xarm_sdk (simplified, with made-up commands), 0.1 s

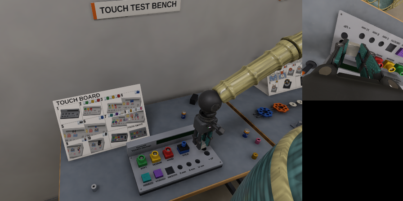R 539 -95 123, 1 -1 -100, -12 99 -1, 33. Base. Camera 52 279 799, 76 -22 -61, -29 -96 -1
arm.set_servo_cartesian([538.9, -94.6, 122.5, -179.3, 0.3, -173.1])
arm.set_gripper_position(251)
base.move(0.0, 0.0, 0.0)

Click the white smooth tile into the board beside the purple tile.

arm.set_servo_cartesian([519.8, -44.2, 115.5, -179.5, 0.3, -174.9])
arm.set_gripper_position(0)
base.move(-0.2, 0.0, 0.0)
